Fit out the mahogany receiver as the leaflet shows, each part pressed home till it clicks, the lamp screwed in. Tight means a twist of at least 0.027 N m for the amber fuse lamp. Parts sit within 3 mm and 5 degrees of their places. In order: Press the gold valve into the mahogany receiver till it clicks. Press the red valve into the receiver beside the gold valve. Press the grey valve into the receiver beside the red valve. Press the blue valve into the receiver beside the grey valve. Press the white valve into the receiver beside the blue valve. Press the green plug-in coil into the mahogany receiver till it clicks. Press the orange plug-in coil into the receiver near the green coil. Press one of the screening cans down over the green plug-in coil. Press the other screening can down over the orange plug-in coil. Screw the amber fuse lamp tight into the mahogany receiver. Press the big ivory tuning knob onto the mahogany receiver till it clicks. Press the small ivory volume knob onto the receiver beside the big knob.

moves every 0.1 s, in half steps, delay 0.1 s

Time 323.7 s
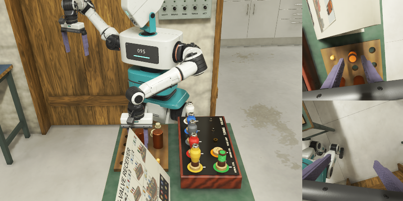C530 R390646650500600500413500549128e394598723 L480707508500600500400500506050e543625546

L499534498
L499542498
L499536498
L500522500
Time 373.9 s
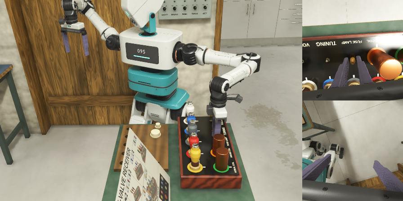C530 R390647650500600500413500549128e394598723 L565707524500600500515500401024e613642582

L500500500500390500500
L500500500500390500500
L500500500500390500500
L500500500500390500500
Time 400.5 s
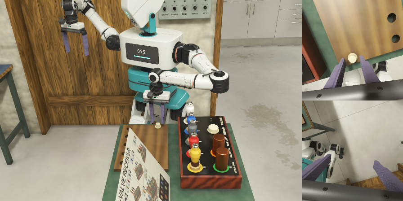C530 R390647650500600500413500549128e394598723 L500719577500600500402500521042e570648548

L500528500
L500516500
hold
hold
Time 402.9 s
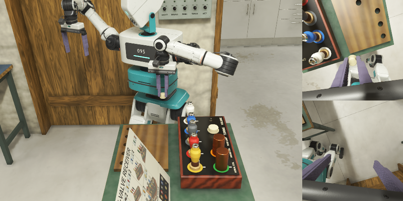C530 R390647650500600500413500549128e394598723 L511677575499600500402499521023e580631553

L611502480
L613504479
L613504479
L612502477
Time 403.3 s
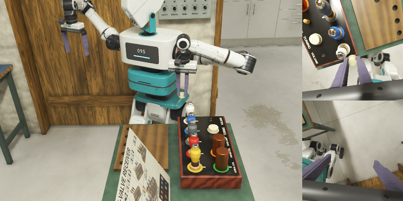C530 R390647650500600500413500549128e394598723 L531676571499600500402499521023e605637571

L610504478
L609512479
L590540483e541508611
L566572486e527484607
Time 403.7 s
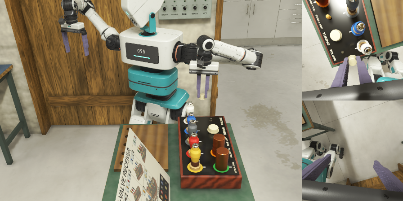C530 R390647650500600500413500549128e394598723 L555677567499600500402499521023e619643596

L537596492
L514602496
L502584499
L500558500
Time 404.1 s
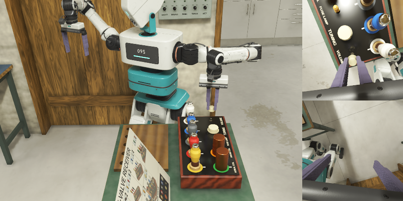C530 R390646650500600500413500549128e394598723 L567696565500600500402500521023e623640613

L500530500
hold
hold
hold
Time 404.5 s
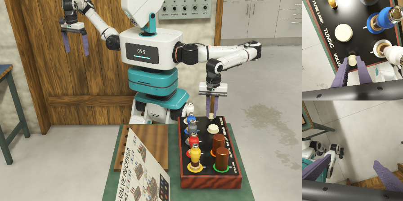C530 R390647650500600500413500549128e394598723 L567704565500600500402500521023e624639614

L502502499
L503504501
L501506502
L500508500
L500510500
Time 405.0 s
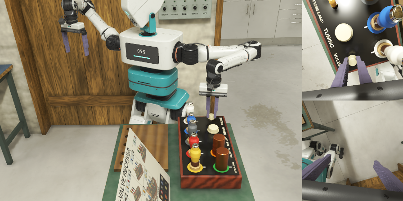C530 R390647650500600500413500549128e394598723 L567705565500600500402500521023e624639615

L500512500
L500512500
L500512500
L500512500
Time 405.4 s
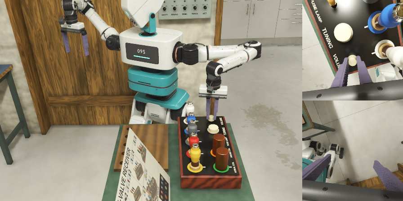C530 R390647650500600500413500549128e394598723 L567707565500600500402500521023e624639615

L500510500
L500512500
L500518500
L500522500
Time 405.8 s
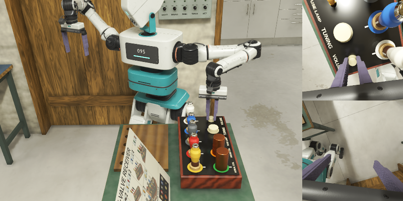C530 R390647651500600500413500549128e394598723 L567708565500600500402500521023e624638615

L502526499
L502530499
L501534502
L501532502
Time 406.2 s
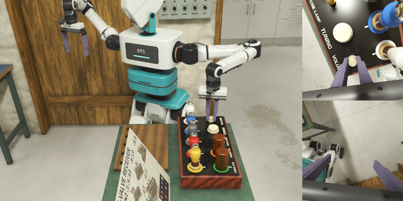C530 R390647651500600500413500549128e394598723 L567709565500600499402500521023e624638615

L501502497
L502502499
hold
hold
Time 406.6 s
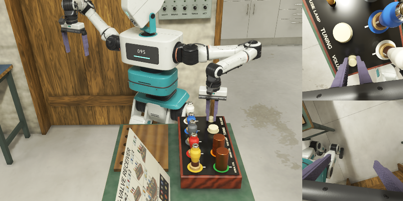C530 R390647650500600500413500549128e394598723 L567709565500600500402500521023e623638615

hold
hold
L500500500
L500498500500500500513
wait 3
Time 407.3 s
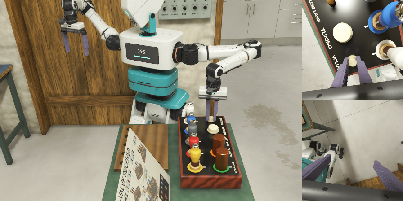C530 R390646650500600500413500549128e394598723 L567709565500600500402500522023e623638615

R500502500
hold
hold
hold
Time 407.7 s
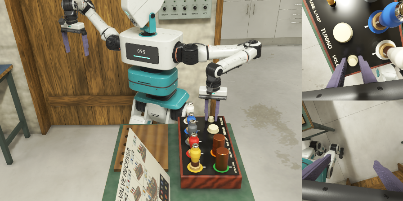C530 R390647650500600500413500549128e394598723 L567709565500600500402500521036e623638615

L500478500
L503454501
L507428500
L518412499500498500540
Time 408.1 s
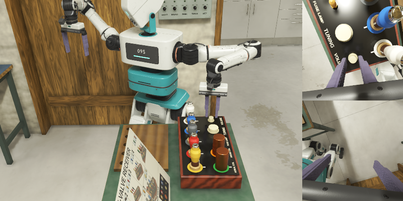C530 R390647650500600500413500549128e394598723 L568702565500600500402500522036e624638615

L541412499502498499540
L564424499502500499540e500476539
L582444497502500499540e499460561
L588460496502500499540e495456561
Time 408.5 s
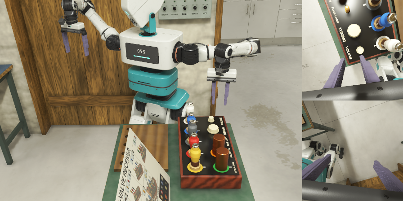C530 R390647650500600500413500549128e394598723 L578684564500600500402500521055e624636620

L574474495500500500524e494472544
L552482497
L526492501
hold
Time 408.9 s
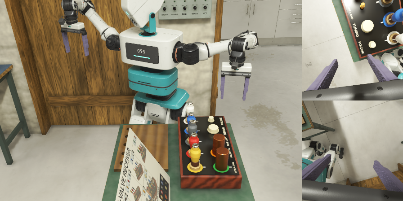C530 R390647650500600500413500549128e394598723 L592679564499600500402499521089e623630630

hold
hold
hold
hold
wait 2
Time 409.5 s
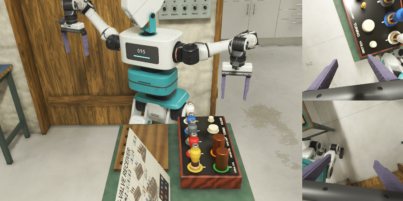C530 R390647650500600500413500549128e394598723 L592679564500600500402500521089e623630630

hold
hold
L502500499
hold
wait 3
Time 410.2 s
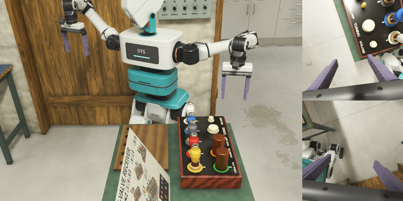C530 R390647650500600500413500549128e394598723 L592679564500600500402500521089e623630630

hold
hold
hold
hold
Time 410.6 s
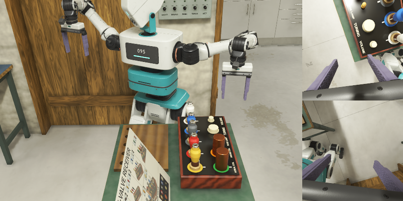C530 R390647650500600500413500549128e394598723 L592679564500600500402500521089e623630630

done
